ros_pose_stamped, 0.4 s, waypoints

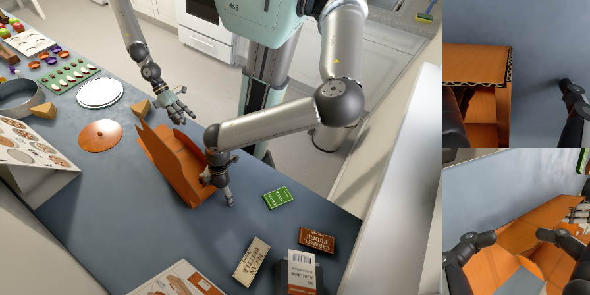R 377 -117 923, 15 71 -69, 15 67 72, 47, tips 0 -33 129, 23 103 129, 0 31 131, -23 102 129. L 509 168 881, 1 2 -100, 23 97 2, 119, tips 0 69 145, 23 -68 146, 0 -67 147, -23 -67 147. Base. Camera 818 382 1672, -48 -32 -81, -59 81 3
right_pose: {position: {x: 0.3766, y: -0.1170, z: 0.9231}, orientation: {x: 0.099, y: 0.914, z: 0.391, w: 0.037}}
right_gripper: {position: 0.0469}
right_thumb: {thumb_x: 0.0000, thumb_y: -0.0334, thumb_z: 0.1295}
right_index: {index_x: 0.0230, index_y: 0.1031, index_z: 0.1287}
right_middle: {middle_x: 0.0000, middle_y: 0.0312, middle_z: 0.1306}
right_ring: {ring_x: -0.0230, ring_y: 0.1024, ring_z: 0.1294}
left_pose: {position: {x: 0.5089, y: 0.1679, z: 0.8805}, orientation: {x: 0.116, y: 0.993, z: 0.012, w: 0.005}}
left_gripper: {position: 0.1188}
left_thumb: {thumb_x: 0.0000, thumb_y: 0.0691, thumb_z: 0.1452}
left_index: {index_x: 0.0230, index_y: -0.0677, index_z: 0.1464}
left_middle: {middle_x: 0.0000, middle_y: -0.0674, middle_z: 0.1466}
left_ring: {ring_x: -0.0230, ring_y: -0.0666, ring_z: 0.1468}
base: {forward: 0.0000, left: 0.0000, turn_left: 0.000}

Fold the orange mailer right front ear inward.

right_pose: {position: {x: 0.4126, y: -0.0859, z: 0.9177}, orientation: {x: 0.100, y: 0.913, z: 0.394, w: 0.037}}
right_gripper: {position: 0.0471}
right_thumb: {thumb_x: 0.0000, thumb_y: -0.0333, thumb_z: 0.1299}
right_index: {index_x: 0.0230, index_y: 0.1035, index_z: 0.1285}
right_middle: {middle_x: 0.0000, middle_y: 0.0312, middle_z: 0.1305}
right_ring: {ring_x: -0.0230, ring_y: 0.1026, ring_z: 0.1297}
left_pose: {position: {x: 0.5091, y: 0.1689, z: 0.8684}, orientation: {x: 0.111, y: 0.993, z: 0.041, w: 0.002}}
left_gripper: {position: 0.1175}
left_thumb: {thumb_x: 0.0000, thumb_y: 0.0693, thumb_z: 0.1451}
left_index: {index_x: 0.0230, index_y: -0.0637, index_z: 0.1484}
left_middle: {middle_x: 0.0000, middle_y: -0.0655, middle_z: 0.1470}
left_ring: {ring_x: -0.0230, ring_y: -0.0706, ring_z: 0.1468}
